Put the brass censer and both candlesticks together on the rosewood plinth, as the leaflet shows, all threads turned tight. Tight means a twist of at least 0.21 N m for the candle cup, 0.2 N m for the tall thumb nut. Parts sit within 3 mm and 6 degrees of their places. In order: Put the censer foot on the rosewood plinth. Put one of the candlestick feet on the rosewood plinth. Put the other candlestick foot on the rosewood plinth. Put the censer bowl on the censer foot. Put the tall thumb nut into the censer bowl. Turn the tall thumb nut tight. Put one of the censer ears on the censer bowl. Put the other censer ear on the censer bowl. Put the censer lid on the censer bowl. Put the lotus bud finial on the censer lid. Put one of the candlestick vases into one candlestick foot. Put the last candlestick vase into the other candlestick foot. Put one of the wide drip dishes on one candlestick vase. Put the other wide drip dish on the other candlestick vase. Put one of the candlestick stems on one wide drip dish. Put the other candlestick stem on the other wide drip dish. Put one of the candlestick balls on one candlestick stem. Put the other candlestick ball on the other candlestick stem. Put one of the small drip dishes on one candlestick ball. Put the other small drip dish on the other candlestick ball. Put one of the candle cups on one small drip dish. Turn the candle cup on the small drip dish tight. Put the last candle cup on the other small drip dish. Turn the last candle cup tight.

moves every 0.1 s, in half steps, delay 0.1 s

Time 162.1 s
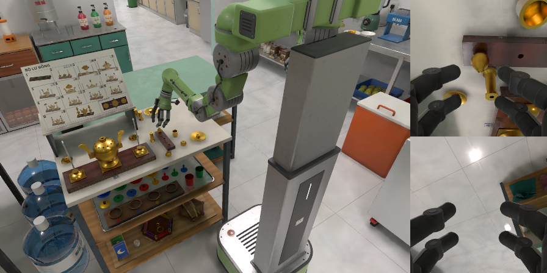C538 R621668615497597524401500487046t518469647i518531647m482530647r482469647e610646534 L432705548468593480552500414038t518527647i518473646m482473647r482527647e496654497

L500498497500498500500
hold
L496506496
L492518491
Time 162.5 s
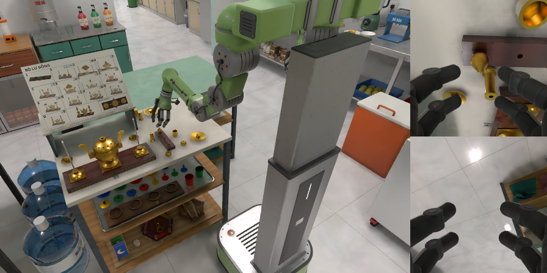C538 R621668615497597524401500487046t518469647i518531647m482530647r482469647e610646535 L432705548468593480553500415038t518527647i518473646m482473647r482527647e496654497

L489528488
L488532489
L489530491
L491526492
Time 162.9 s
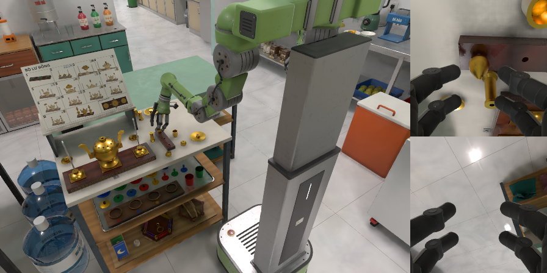C538 R621668615497597524401500487046t518469647i518531647m482530647r482469647e610646535 L430711546468593480553500415038t518527647i518473646m482473647r482527647e496654496

L493518495
L496512496
L498508494
hold
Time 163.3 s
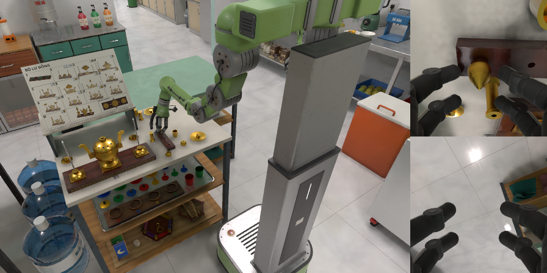C538 R621668615497597524401500487046t518469647i518531647m482530647r482469647e610646535 L428715545468593480553500415038t518527647i518473646m482473647r482527647e495655496

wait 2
Lt500493500i500505500m500506500r500494500
Lt500488500i500511500m500511500r500489500
Lt500487500i500512500m500512500r500488500
Lt500494500i500510500m500505500r500495500
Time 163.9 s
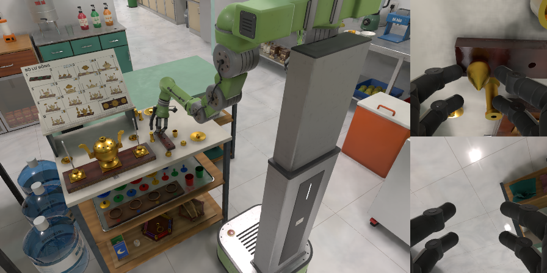C538 R621668615497597524401500487046t518469647i518531647m482530647r482469647e610646535 L428715545468593480553500415028t518521647i518477647m482478647r482522647e495655496

Lt500500499i500499500m500505500r500495500
Lt500491496i500511496m500508497r500492497
Lt500484494i500520492m500517493r500483493
Lt500479492i500528488m500521489r500478489
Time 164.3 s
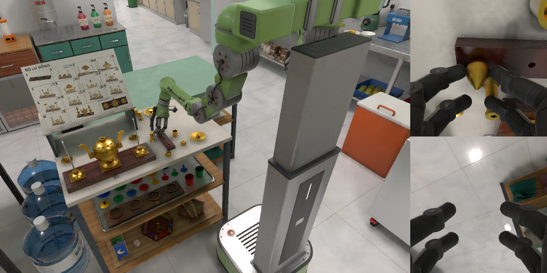C538 R621668615497597524401500487046t518469647i518531647m482530647r482469647e610646535 L428715545468593480552500415022t518518647i518479647m482487646r482513646e495655496

Lt500481492r500484492
Lt500484493i500525489m500510495r500490495
Lt500489496i500518493m500503499r500497498
Lt500491497i500515495m500501500r500499500
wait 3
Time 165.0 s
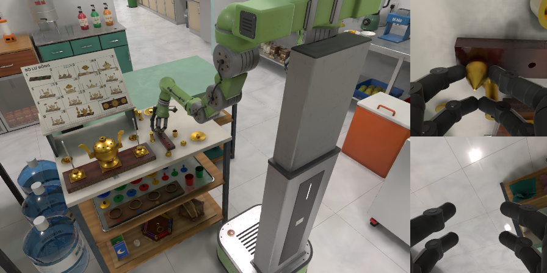C538 R621668615497597524401500487046t518469647i518531647m482530647r482469647e610646535 L428715545468593480552500415021t518516647i518480647m482493643r482507644e495655496

L499500499
hold
hold
L500500497
hold
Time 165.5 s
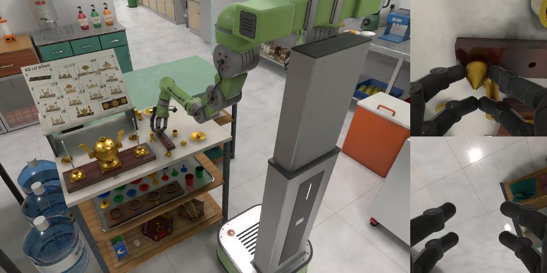C538 R621668615497597524401500487046t518469647i518531647m482530647r482469647e610646535 L428715545468593480552500415021t518516647i518480647m482493643r482507644e495655496

L500496497
L500474497
L499448496
L488424487t500489496i500517494m500503499r500496498
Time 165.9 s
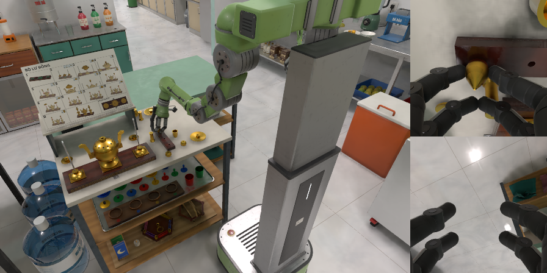C538 R621668615497597524401500487046t518469647i518531647m482530647r482469647e610646535 L428713545468593480552500415021t518516647i518480647m482493643r482507644e495655496

L476416473t500488495i500519492m500505497r500494497
L453422456501500501500t500486494i500522491m500508496r500492496
L432438445t500484493i500524490m500510495r500490495
L421448439500500500500t500483493i500526489m500512495r500488494
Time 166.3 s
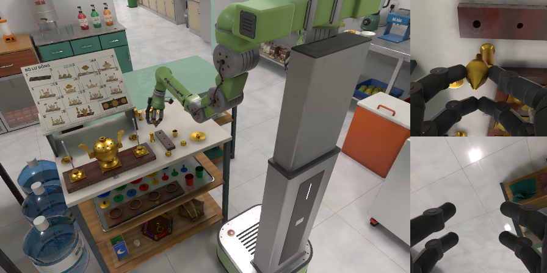C538 R621668615497597524401500487046t518469647i518531647m482530647r482469647e610646534 L423698540468593481552501415020t518516647i518480647m482494643r482506643e493653494

L419448439t500481492i500529487m500514493r500486493
L420448437500500500500
L423446437
L426446435
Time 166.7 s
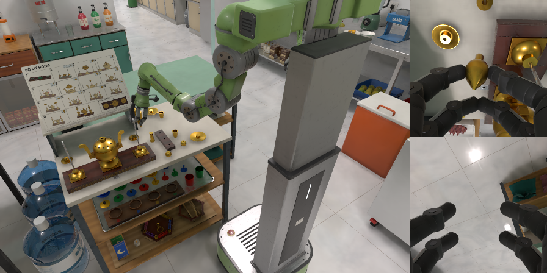C538 R620668615497597524401500487046t518469647i518531647m482530647r482469647e610646535 L405686526468593482552501415020t518515647i518480647m482495643r482505643e482648491

L429446432
L432446429501500501500
L436446425
L445448418
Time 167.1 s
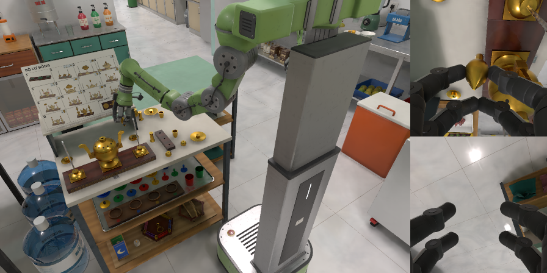C538 R621668615497597524401500487046t518469647i518531647m482530647r482469647e610646535 L392677513468593482552502415019t518515647i518480647m482495643r482505643e475644488

L453448414
L461448409
L467456409
L476476419
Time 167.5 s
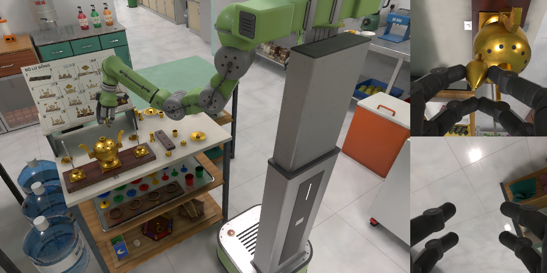C538 R620668615497597524401500487046t518469647i518531647m482530647r482469647e610646535 L382667496468593482552502415019t518515647i518480647m482495643r482505643e468639481

L484500437
L492522464500500500500
L498532489
L503524500
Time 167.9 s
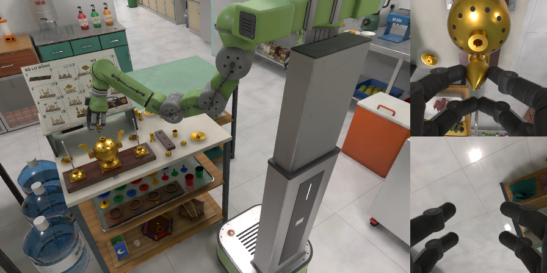C538 R620668615497597524401500487046t518469647i518531647m482530647r482469647e610646535 L378666482468593483552502415019t518515647i518480647m482495643r482505643e466639476

hold
hold
hold
hold
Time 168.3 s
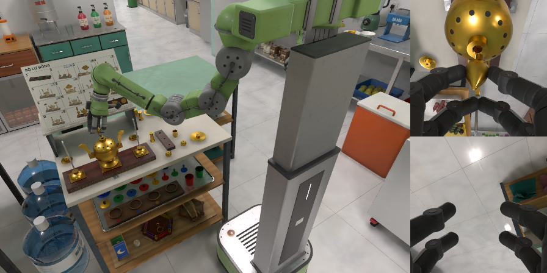C538 R620668615497597524401500487046t518469647i518531647m482530647r482469647e610646535 L378669482468593482552502415019t518515647i518480647m482495643r482505643e467641475

hold
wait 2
L504496499
L504496499
hold
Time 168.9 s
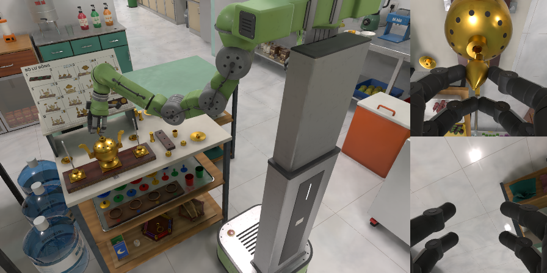C538 R620668615497597524401500487046t518469647i518531647m482530647r482469647e610646535 L378669482468593482552502415019t518515647i518480647m482495643r482505643e467641475

hold
L503502500504500502500
L503506500508500503500
L503510500
L501508499
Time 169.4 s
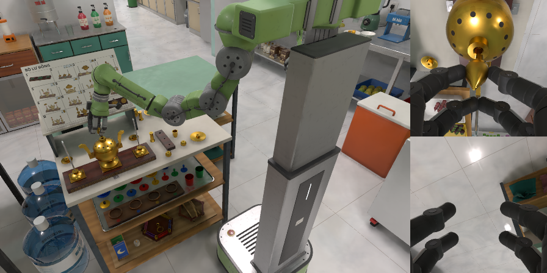C538 R620668615497597524401500487046t518469647i518531647m482530647r482469647e610646535 L378670483466593485552505415019t518515647i518480647m482495643r482505643e468642475

L501506499
L501506499
L501508499
L503508500
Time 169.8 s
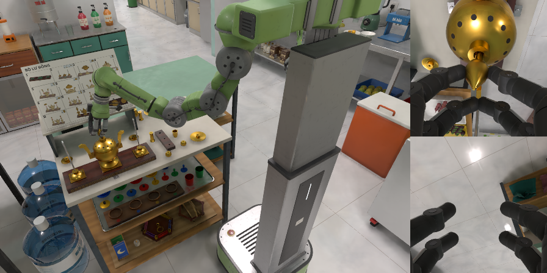C538 R620668615497597524401500487046t518469647i518531647m482530647r482469647e610646535 L378672483466593486552506415019t518515647i518480647m482495643r482505643e469643474

L504508499
L504508499
L501508499
L500506497
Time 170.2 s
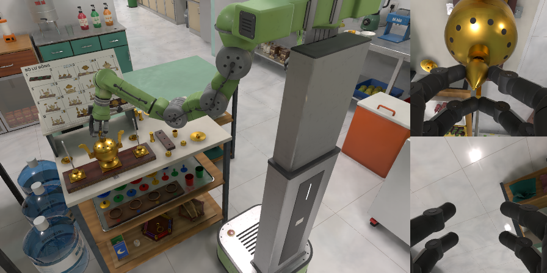C538 R620668615497597524401500487046t518469647i518531647m482530647r482469647e610646535 L378674483466593486552506415019t518515647i518480647m482495643r482505643e469644474

L500502497
hold
hold
Lt500491497i500516495m500507497r500493497
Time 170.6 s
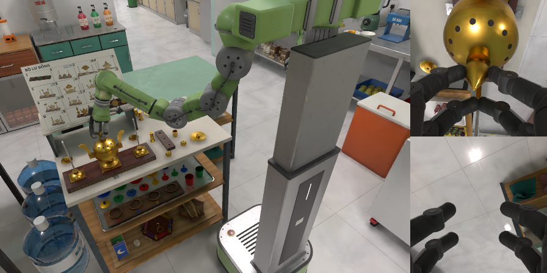C538 R621668615497597524401500487046t518469647i518531647m482530647r482469647e610646535 L378675483466593486552506415019t518515647i518480647m482495643r482505643e469644474

Lt501500500i500501500m500501500r500499500
Lt500501500i500499500m500499500r500501500
L501500499t500501500i500499500m500499500r500501500
Lt500502499i500499499m500498499r500502499
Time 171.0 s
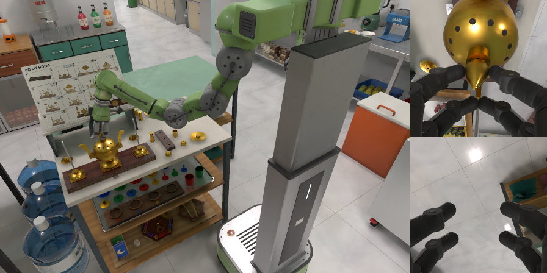C538 R621668615497597524401500487046t518469647i518531647m482530647r482469647e610646535 L378675483466593486552506415024t519517647i518478648m482493643r482507644e469644474

Li500498500m500498500r500502500
Lt500508499i500492499m500488501r500512501
Lt500508500m500484503r500516503
Li500496500m500486503r500514503
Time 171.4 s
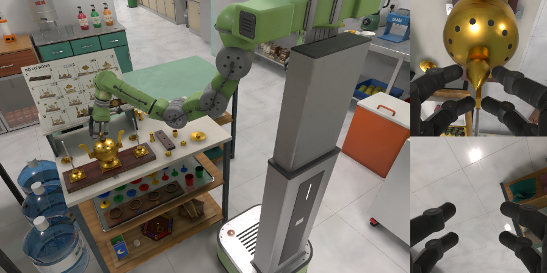C538 R620668615497597524401500487046t518469647i518531647m482530647r482469647e610646535 L378675483466593486552506415033t519523646i518474647m482486644r482514644e469644474

Li500501500m500491502r500509502
hold
hold
L507484502t500503500i500498500m500495500r500505500
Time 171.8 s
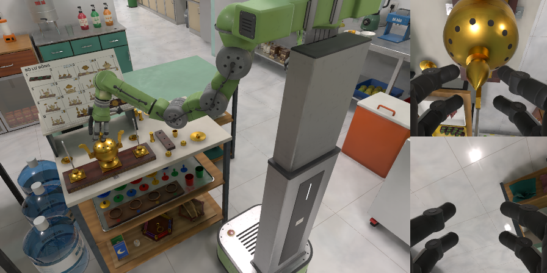C538 R620668615497597524401500487046t518469647i518531647m482530647r482469647e610646535 L378675483466593486552506415038t519527647i518473647m482475646r482525646e469644474

L517460504
L533442522499504501500
L548440548499510501500
L558452574497514503500
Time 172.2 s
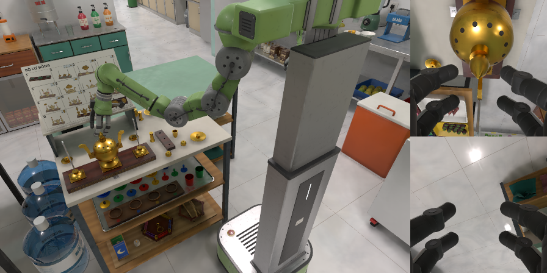C538 R620668615497597524401500487046t518469647i518531647m482530647r482469647e610646535 L382667486465593486550506414043t519529647i518471647m482471646r482529646e470643475

L563466589497516503500
L565478597497516503500
L567488599497518503500
L570496596497518503500
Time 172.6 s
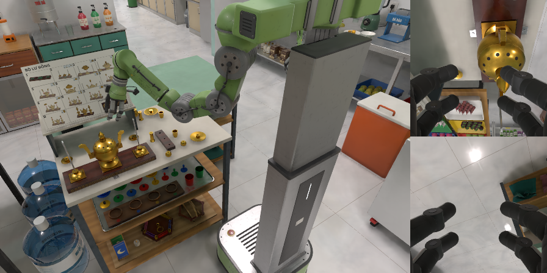C538 R621668615497597524401500487046t518469647i518531647m482530647r482469647e610646535 L396660508461591488538505408043t519530647i518470647m482470646r482530646e478643484

L571502592498518504500
L573508588498518504500
L576514588498520504500
L577520584498520504500
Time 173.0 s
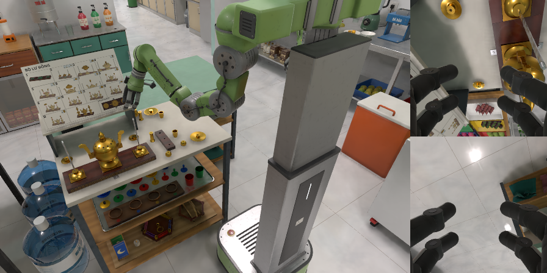C538 R621668615497597524401500487046t518469647i518531647m482530647r482469647e610646535 L408662525457590491527504404043t519530647i518470647m482470646r482530646e485645489

L579526580498520504500
L579532580498520504500
L579532580498520504500
L579532577498520504500
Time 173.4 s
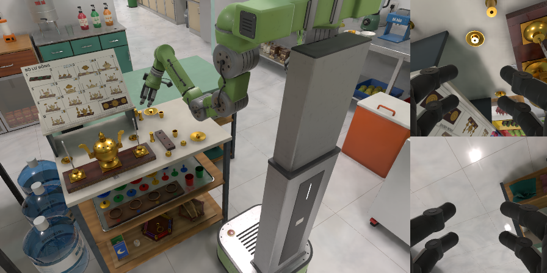C538 R621668615497597524401500487046t518469647i518531647m482530647r482469647e610646535 L424667543453588496513503401043t519530647i518470647m482470646r482530646e494649493

L579532577500520503500
L580532578501520504500
L579532577500520506500
L582534574500520506500
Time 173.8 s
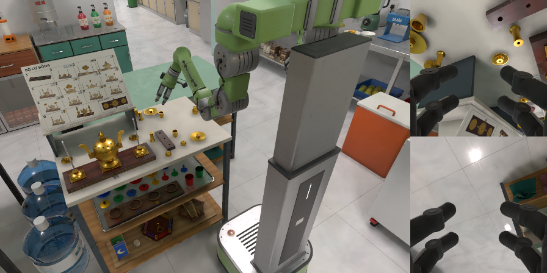C538 R621668615497597524401500487046t518469647i518531647m482530647r482469647e610646535 L440674560450587502499502400043t519530647i518470647m482470646r482530646e502652496

L584536573501520504500
L585536569501520504500
L585536566501520504500
L586538563501518504500
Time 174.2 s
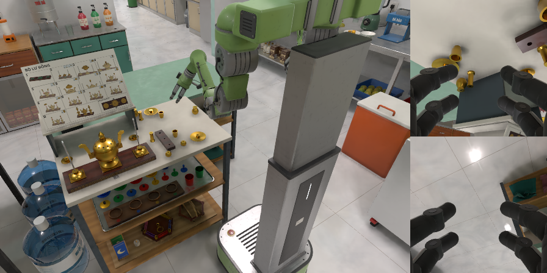C538 R621668615497597524401500487046t518469647i518531647m482530647r482469647e610646535 L456682576447585508486501401043t519530647i518470647m482470646r482530646e509654500

L587540562503518503500
L589544560501518501500e531490520
L586546557500518503500
L573548552501516504500
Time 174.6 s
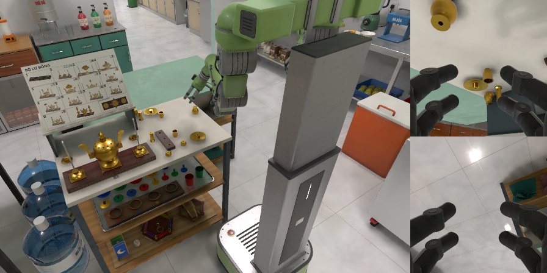C538 R621668615497597524401500487046t518469647i518531647m482530647r482469647e610646534 L474690590446583514474500404043t519530647i518470647m482470646r482530646e516653504

L556554544503514503500
L528550534
L496544520501506499500
L483528507
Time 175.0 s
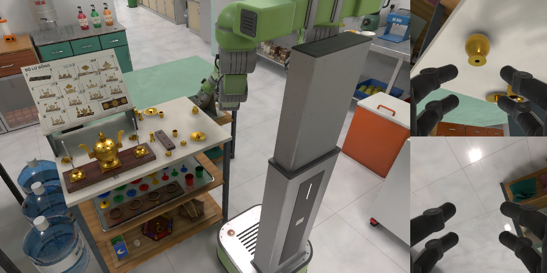C538 R621668615497597524401500487046t518469647i518531647m482530647r482469647e609646534 L484701599446582519466499406043t519530647i518470647m482470646r482530646e520651509

L486514499
hold
hold
hold
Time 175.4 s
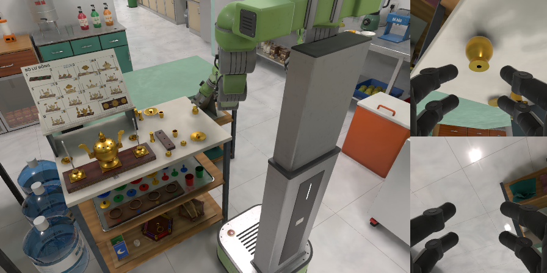C538 R621668615497597524401500487046t518469647i518531647m482530647r482469647e609646534 L482704600446582520465500406043t519530647i518470647m482470646r482530646e519651510

hold
hold
L495498497
hold
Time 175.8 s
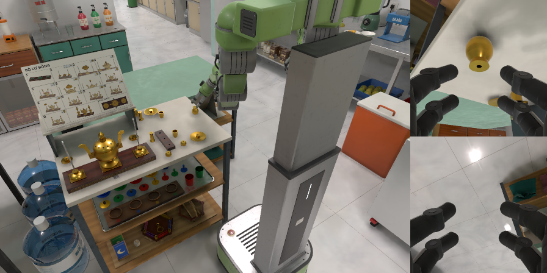C538 R621668615497597524401500487046t518469647i518531647m482530647r482469647e610646534 L482704600446582520465500406043t519530647i518470647m482470646r482530646e519651510

hold
hold
L493508501501498501500
L484520506
L478528506
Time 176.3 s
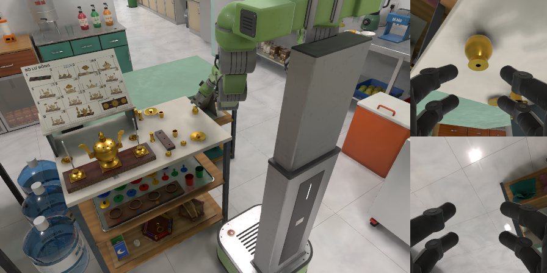C538 R621668615497597524401500487046t518469647i518531647m482530647r482469647e609646534 L481704600446582520466500406043t519530647i518470647m482470646r482530646e519651510

L480526505
L483524502
L486518502
L490514501
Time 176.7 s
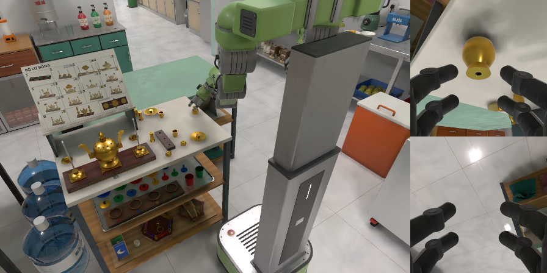C538 R621668615497597524401500487046t518469647i518531647m482530647r482469647e609646534 L477710602446582519466500406043t519530647i518470647m482470646r482530646e517650513

L493510501
hold
hold
hold
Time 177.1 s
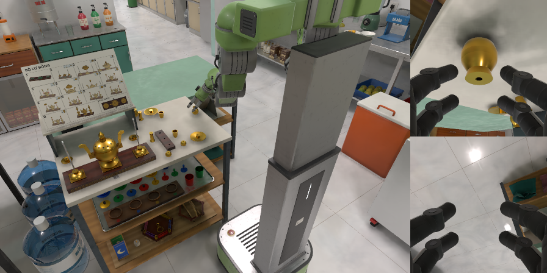C538 R621668615497597524401500487046t518469647i518531647m482530647r482469647e609646534 L475713602446582519466500406043t519530647i518470647m482470646r482530646e516649514

Lt500494500i500506500m500505500r500495500
Lt500489500i500512500m500511500r500489500
Lt500488500i500512500m500511500r500488500
Lt500488500i500513500m500511500r500488500
Lt500499499i500502499r500493500
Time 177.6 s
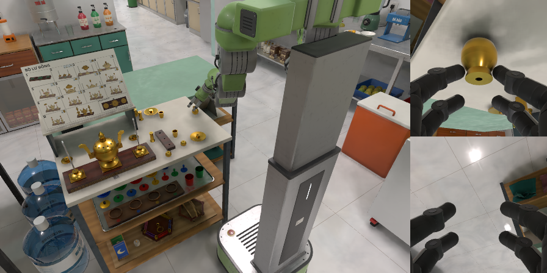C538 R621668615497597524401500487046t518469647i518531647m482530647r482469647e609646534 L475713602446582520466500406025t519520647i518479647m482479646r482521647e517649514

Lt500492496i500512495m500508496r500492496
Lt500485493i500523489m500517492r500484491
Lt500479491i500529486m500522488r500478488
Lm500517491r500484491
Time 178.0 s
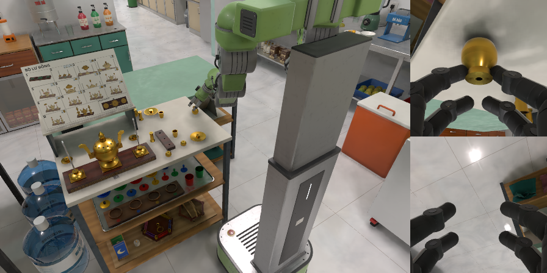C538 R621668615497597524401500487046t518469647i518531647m482530647r482469647e609646534 L475713602446582520466500406020t519518646i518482646m482490643r482509643e516649514

Lt500478490i500529486m500514493r500486493
hold
Lt500479491
hold
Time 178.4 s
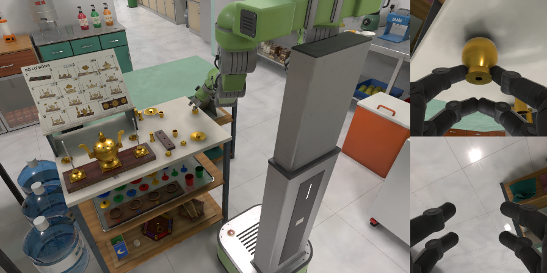C538 R621668615497597524401500487046t518469647i518531647m482530647r482469647e609646534 L475712602446582520466500406019t518517646i518482646m482494641r482505641e516649514

L499488496
L498462494
L487438482503496500500
L471426459503490500500
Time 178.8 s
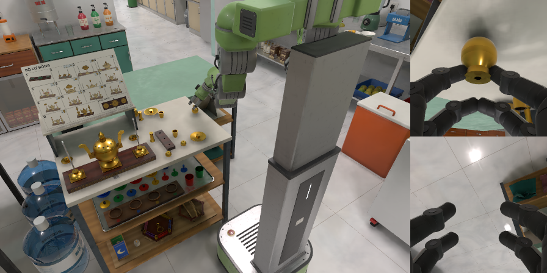C538 R621668615497597524401500487046t518469647i518531647m482530647r482469647e610646534 L475708602446582520466500406018t519516646i518482646m482494641r482505641e517650513

L456430432500486500500
L446432422500484500500i500531485
L442440420500484500500
L441444419500484500500
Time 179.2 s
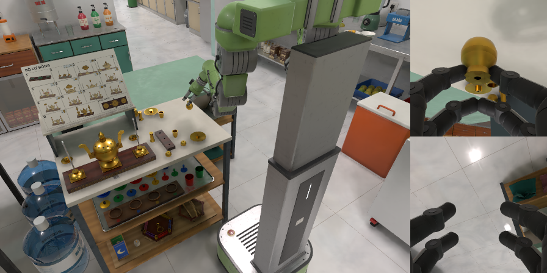C538 R621668615497597524401500487046t518469647i518531647m482530647r482469647e610646534 L466695588445582515475501403018t519516646i518482647m482494641r482505641e515654504

L440446417500482500500
L442446417499482501500
L442446417499480501500
L442446417501480501500
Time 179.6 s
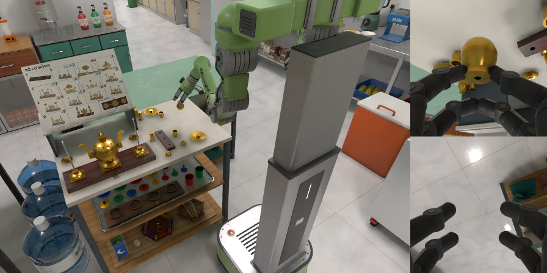C538 R621668615497597524401500487046t518469647i518531647m482530647r482469647e610646534 L454683569443582508487501401018t519516646i518482647m482494641r482505641e511656494

L441446416501480501500
L441446416500482500500
L440446417499482501500
L440446417499480501500
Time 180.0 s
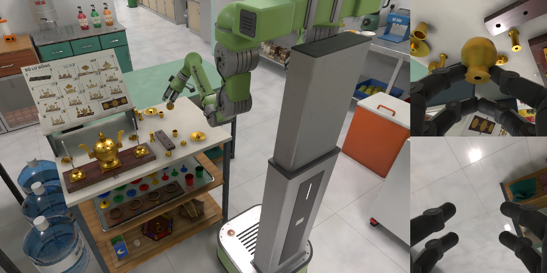C538 R621668615497597524401500487046t518469647i518531647m482530647r482469647e610646534 L442673552442582502500502400018t519516646i518482647m482494641r482505641e508656488

L442446417500480500500
L442444417500482500500
L442446417500482500500
L442446417499482501500
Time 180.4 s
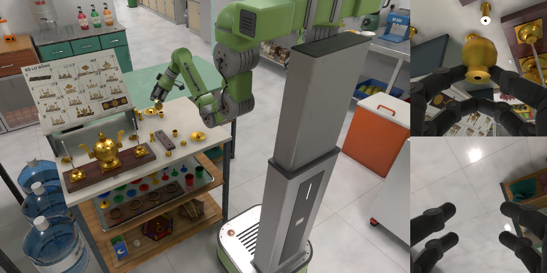C538 R621668615497597524401500487046t518469647i518531647m482530647r482469647e610646534 L432664537443582496511502401018t519516646i518482647m482494641r482505641e506654486

L443446415500482503500
L444446416500482503500
L442446417500484500500
L442450417500484500500
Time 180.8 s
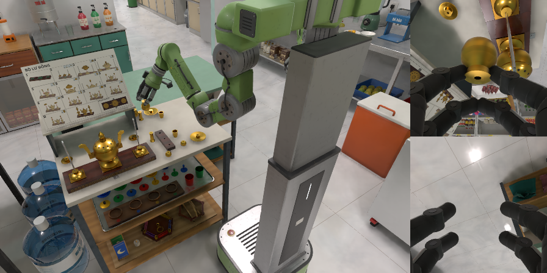C538 R621668615497597524401500487046t518469647i518531647m482530647r482469647e610646534 L421654520443581489523503403018t519516646i518482647m482494641r482505641e500651484

L448464423500486500500
L458484435500488500500
L473508457500492500500
L489526478
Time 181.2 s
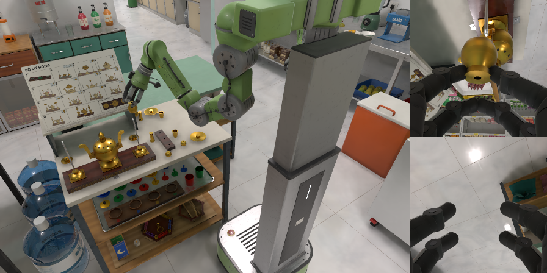C538 R620668615497597524401500487046t518469647i518531647m482530647r482469647e610646534 L411649504445582484532503405018t519516646i518482647m482494641r482505641e493648481

L500526494
L503514500
L503502500
hold
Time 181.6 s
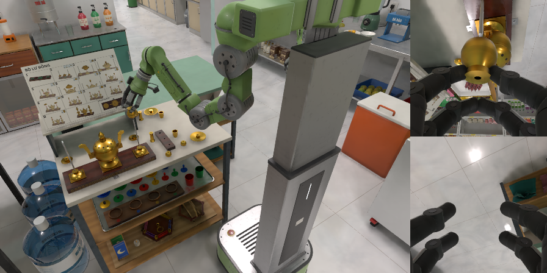C538 R621668615497597524401500487046t518469647i518531647m482530647r482469647e610646534 L410653504445582484532503405018t519516646i518482647m482494641r482505641e494650480

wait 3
L504498499
hold
hold
L503496497t500481492i500531484
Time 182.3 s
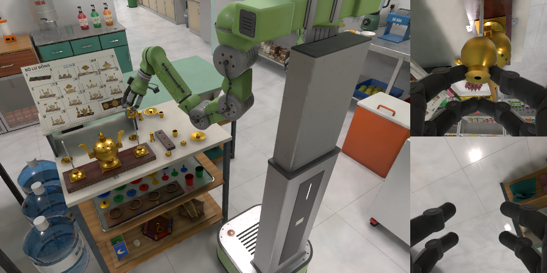C538 R621668615497597524401500487046t518469647i518531647m482530647r482469647e610646534 L411653504445582483532503405018t519516646i518482647m482494641r482505641e495651480

hold
hold
L503498497
L503500497501500499500
